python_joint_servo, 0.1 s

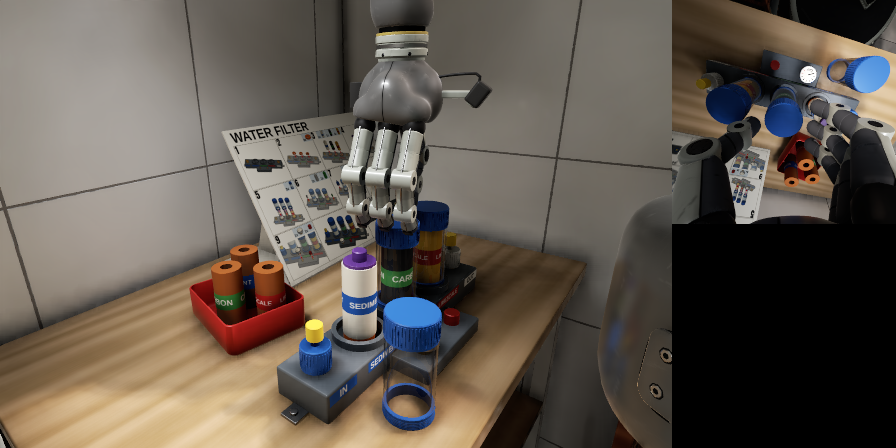R joints -5 24 5 118 -15 44 -133, 520 73 916, 0 0 -100, -69 72 -1, 63, tips 0 -44 176, 30 43 178, 0 42 178, -30 42 178. Torso joints 752. Camera 41 310 1081, 90 -28 -34, -31 -95 -3
arm.servo_j([-0.080, 0.413, 0.093, 2.063, -0.270, 0.773, -2.314])
arm.gripper.move(0.063)
arm.move_thumb(0.000, -0.044, 0.176)
arm.move_index(0.030, 0.043, 0.178)
arm.move_middle(0.000, 0.042, 0.178)
arm.move_ring(-0.030, 0.042, 0.178)
torso.move(0.752)

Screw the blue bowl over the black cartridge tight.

arm.servo_j([-0.018, 0.442, 0.163, 2.064, -0.314, 0.751, -2.558])
arm.gripper.move(0.061)
arm.move_thumb(0.000, -0.042, 0.176)
arm.move_index(0.030, 0.040, 0.178)
arm.move_middle(0.000, 0.040, 0.178)
arm.move_ring(-0.030, 0.040, 0.178)
